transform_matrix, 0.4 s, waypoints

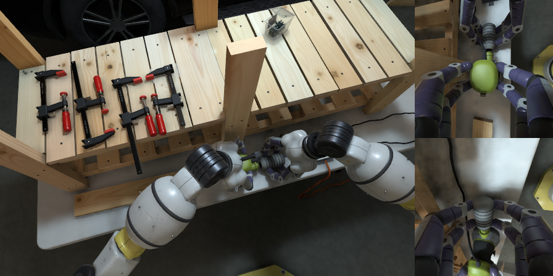R 718 19 44, 14 30 -94, -96 -20 -21, 43, tips 29 -35 234, 29 34 233, -29 34 233, -29 -35 233. L 684 178 132, 28 -35 -89, -95 -20 -22, 61, tips 30 45 234, 29 -42 234, -29 -43 234, -29 42 234. Camera 392 288 1047, 41 0 -91, -5 -100 -3
right matrix: 0.250 -0.958 0.140 0.718 -0.932 -0.199 0.303 0.019 -0.263 -0.206 -0.943 0.044; gripper: 0.043; thumb: 0.029 -0.035 0.234; index: 0.029 0.034 0.233; middle: -0.029 0.034 0.233; ring: -0.029 -0.035 0.233
left matrix: 0.104 -0.954 0.282 0.684 -0.916 -0.202 -0.346 0.178 0.387 -0.222 -0.895 0.132; gripper: 0.061; thumb: 0.030 0.045 0.234; index: 0.029 -0.042 0.234; middle: -0.029 -0.043 0.234; ring: -0.029 0.042 0.234

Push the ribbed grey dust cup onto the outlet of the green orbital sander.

right matrix: 0.252 -0.957 0.141 0.716 -0.931 -0.200 0.304 0.023 -0.263 -0.208 -0.942 0.044; gripper: 0.028; thumb: 0.029 -0.012 0.226; index: 0.029 0.002 0.221; middle: -0.029 0.001 0.221; ring: -0.029 -0.002 0.221
left matrix: 0.106 -0.953 0.284 0.684 -0.916 -0.205 -0.345 0.178 0.387 -0.224 -0.894 0.133; gripper: 0.045; thumb: 0.029 0.023 0.228; index: 0.029 -0.013 0.224; middle: -0.029 -0.012 0.224; ring: -0.029 0.013 0.224
